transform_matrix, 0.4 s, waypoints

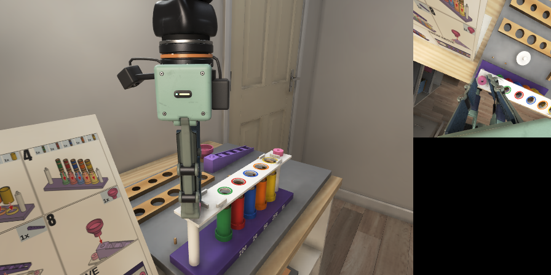R 406 212 159, -1 1 -100, 64 -77 -1, 31. Base. Camera 193 414 345, 64 -70 -32, -74 -67 -1
matrix: 0.765 0.644 -0.007 0.406 0.644 -0.765 0.005 0.212 -0.002 -0.008 -1.000 0.159; gripper: 0.031
base: 0.000 0.000 0.000

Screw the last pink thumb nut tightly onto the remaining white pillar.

matrix: -0.102 0.995 -0.004 0.406 0.995 0.102 0.009 0.212 0.009 -0.003 -1.000 0.159
base: -0.001 0.000 0.000
